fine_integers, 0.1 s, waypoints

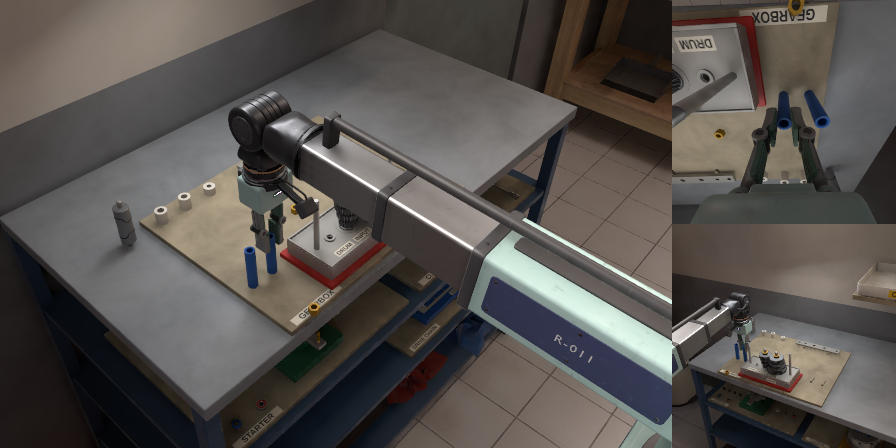R 743 23 88, 0 0 -100, -2 100 0, 17. Base. Camera 125 540 826, 50 -55 -66, -73 -68 1
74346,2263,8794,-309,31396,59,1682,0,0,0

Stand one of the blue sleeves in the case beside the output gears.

74352,2264,11602,-311,31377,40,801,-5,3,-1
